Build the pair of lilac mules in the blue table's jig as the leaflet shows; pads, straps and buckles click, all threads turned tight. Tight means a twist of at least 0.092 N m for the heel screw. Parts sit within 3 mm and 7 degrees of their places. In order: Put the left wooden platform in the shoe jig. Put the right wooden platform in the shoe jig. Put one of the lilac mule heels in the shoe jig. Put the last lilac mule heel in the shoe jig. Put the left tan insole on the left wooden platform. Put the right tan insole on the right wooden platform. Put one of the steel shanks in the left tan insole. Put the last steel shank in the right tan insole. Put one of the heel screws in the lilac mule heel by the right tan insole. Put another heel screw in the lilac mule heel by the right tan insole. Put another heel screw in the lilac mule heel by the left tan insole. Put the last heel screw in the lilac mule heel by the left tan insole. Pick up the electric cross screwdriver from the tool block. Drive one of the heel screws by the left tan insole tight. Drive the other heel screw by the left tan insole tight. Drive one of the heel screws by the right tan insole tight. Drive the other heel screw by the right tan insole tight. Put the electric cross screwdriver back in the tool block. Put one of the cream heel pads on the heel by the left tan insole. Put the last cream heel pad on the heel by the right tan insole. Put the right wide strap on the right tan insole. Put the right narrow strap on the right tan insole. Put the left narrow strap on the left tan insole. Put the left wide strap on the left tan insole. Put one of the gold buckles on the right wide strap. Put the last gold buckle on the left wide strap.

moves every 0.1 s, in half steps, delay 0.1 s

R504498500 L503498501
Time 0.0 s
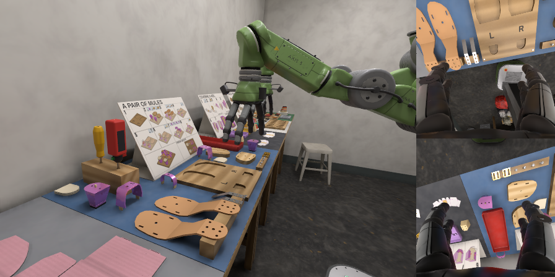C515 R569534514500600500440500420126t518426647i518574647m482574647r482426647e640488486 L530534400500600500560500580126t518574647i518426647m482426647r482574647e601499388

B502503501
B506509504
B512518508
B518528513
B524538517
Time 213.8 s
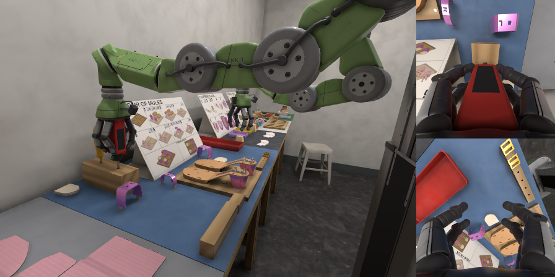C515 R539547492500600500552500415062t518461647i518539647m482539647r482461646e589509438 L433549405500600499453499411035t519524646i518474646m482474646r482524646e500492368

L504424498
L504416498
L501428497
L503452496
L503472496501500497500
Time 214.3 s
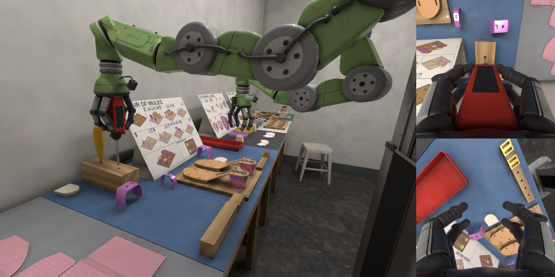C515 R540547492500600500552500415062t518461647i518539647m482539647r482461646e589509438 L433532405500600499454499411035t518524646i518474646m482474646r482524646e500483368

L503480496
hold
hold
hold
R502496499 L502492499
R502484499e497488504 L502482499e496488502
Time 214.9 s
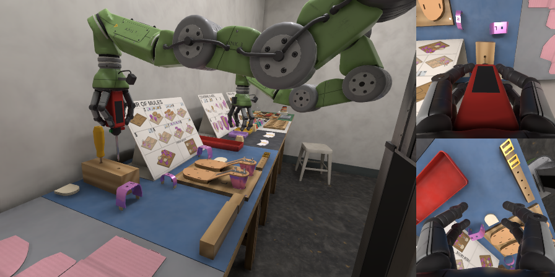C515 R540547492500600500552500415062t518461647i518539647m482539647r482461646e589509438 L433530405501600499453500412035t518524646i518474646m482474646r482524646e499480368

R502468499e497472504 L504466498e498474501
R501454497e496456502 L504450498e498458501
R503444496e497448504 L504440498e498444501
R503444496e497448504 L504442498e496444502
R504448498e497452504 L503448496e498448501
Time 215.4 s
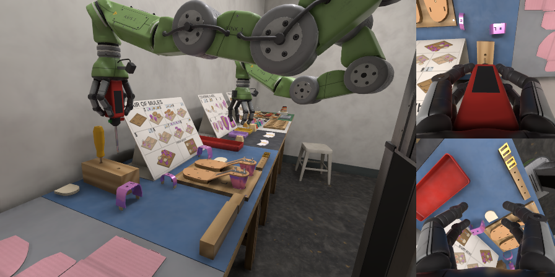C515 R539538492500600500552500415062t518461647i518539647m482539647r482461646e589501438 L433521405501600499453500412035t518524646i518474646m482474646r482524646e499472368

R502452499e497454504 L503452496e498452501
R502452499e497452504 L501450497e498452501
R502454499e496454502 L502450499e498452501
R502454499e496454502 L504450498e498452501
R503458496e498460501 L505458497e498456501
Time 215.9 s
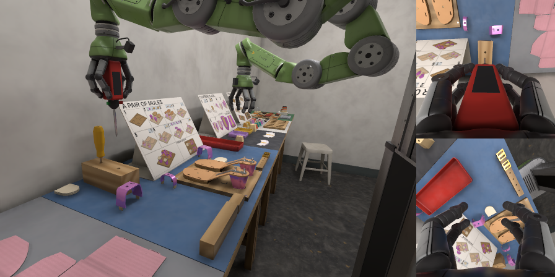C515 R539526492500600499552500415062t518461647i518539647m482539647r482461646e589488438 L433508405501600499453500411035t518524646i518474646m482474646r482524646e499460368

R503472496e498470501 L503470496e500466500
Re500486500 L503486496
hold
R502498499
hold
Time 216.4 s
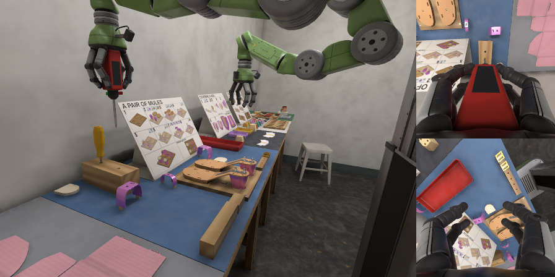C515 R540520492500600500552500415062t518461647i518539647m482539647r482461646e589482438 L433503405501600499453500412035t518524646i518474646m482474646r482524646e499453368

hold
L523502498
L548510500501502502500
L578518501500504500500
L599522505500504500500
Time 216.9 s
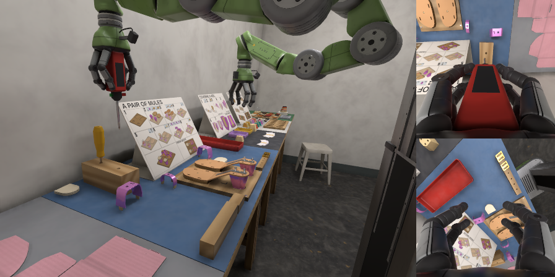C515 R539520492500600499552500415062t518461647i518539647m482539647r482461646e589482438 L437504405500600500453500412035t518524646i518474646m482474646r482524646e503457367

L616526508500506500500
L625530508499506498500
L629530506499506498500e587542475
L629532506499506498500e587540473
L629532506498506496500e581534471
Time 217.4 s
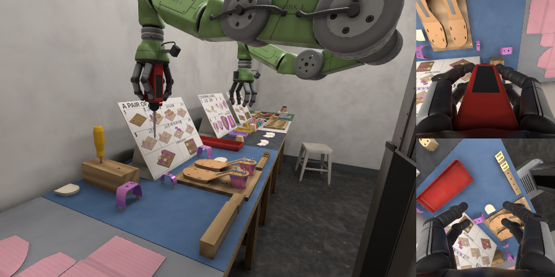C515 R540520492500600499552500415062t518461647i518539647m482539647r482461646e589482438 L465511407498600500449499414035t518524646i518474646m482474646r482524646e525469361

L627532507498506496500
R501498497 L627532507500506496500
L627532507501506497500
L622532507499506498500
L615532506499506498500
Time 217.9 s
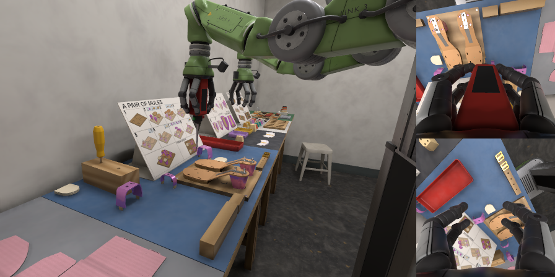C515 R540520492500600499552500415062t518461647i518539647m482539647r482461646e589482438 L497520410499600500445500417035t518524646i518474646m482474646r482524646e546477352

L601528504
L588526503500504496500
L570524503
L554522501499504498500
L536516501
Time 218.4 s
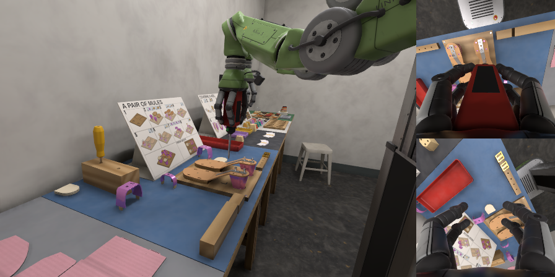C515 R540520492500600499552500415062t518461647i518539647m482539647r482461646e589482438 L522527411499600500442500419035t518524646i518474646m482474646r482524646e557482344

L522512499
hold
L504500498
hold
hold
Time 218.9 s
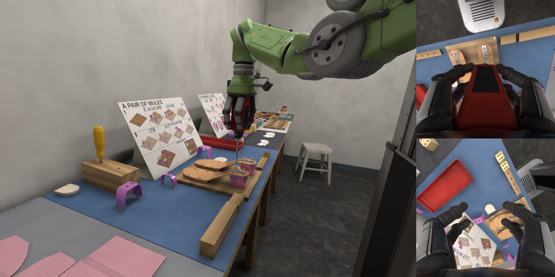C515 R540520492500600500552500415062t518461647i518539647m482539647r482461646e589482438 L527530412499600500440499420035t518524646i518474646m482474646r482524646e558483343

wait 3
L503502496
L502510495
L501516493498500501500
L500518496
L501518497
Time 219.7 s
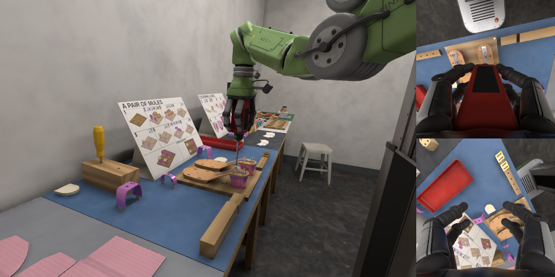C515 R540520492500600500552500415062t518461647i518539647m482539647r482461646e589482438 L527532411499600499440499420035t518524646i518474646m482474646r482524646e558484342

L501520497
L503524496
hold
L502520495
L502516495
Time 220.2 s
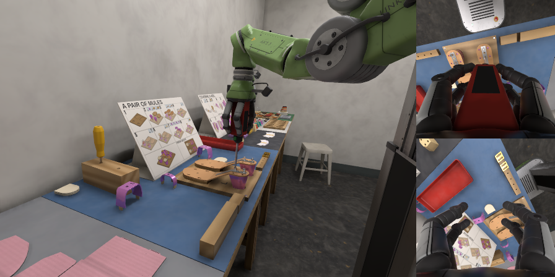C515 R540520492499600500552500415062t518461647i518539647m482539647r482461646e589482438 L527534411498600499440499420035t518524646i518474646m482474646r482524646e558485343

hold
hold
hold
L505514496500500500500
hold
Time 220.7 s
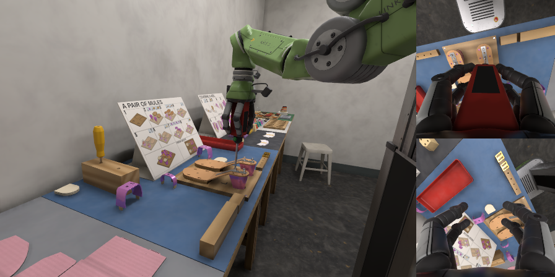C515 R540520492500600500552500415062t518461647i518539647m482539647r482461646e589482438 L526534411499600499440499420035t518524646i518474646m482474646r482524646e558485343

L503514496
hold
L503514496
L502514495
L502514495
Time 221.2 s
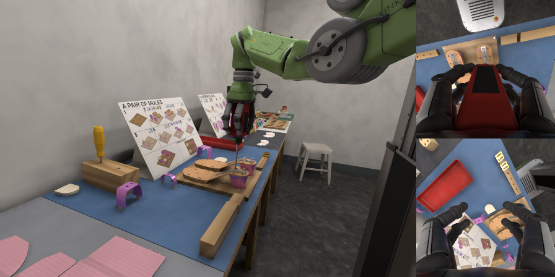C515 R540520492500600500552500415062t518461647i518539647m482539647r482461646e589482438 L527535411498600499441498420035t518524646i518474646m482474646r482524646e558485343

hold
L503514496
hold
L503514496
hold
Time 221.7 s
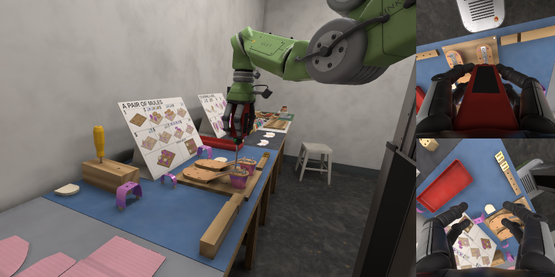C515 R540520492500600500552500415062t518461647i518539647m482539647r482461646e589482438 L527535411498600499441499420035t518524646i518474646m482474646r482524646e558486342

hold
L503514496
hold
hold
L503514496
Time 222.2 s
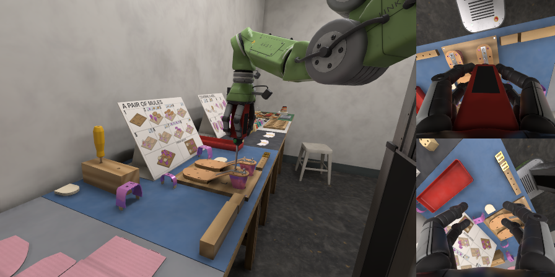C515 R540520492500600500552500415062t518461647i518539647m482539647r482461646e589482438 L527536411498600499441498420035t518524646i518474646m482474646r482524646e559486342

hold
L502514495
hold
L501514497
L501514497
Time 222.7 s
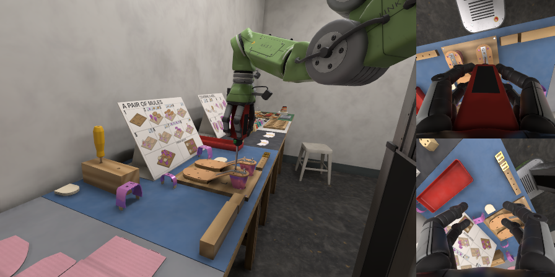C515 R540520492500600500552500415062t518461647i518539647m482539647r482461646e589482438 L527536411499600499440499420035t518524646i518474646m482474646r482524646e559486342

hold
L503516496
hold
hold
hold
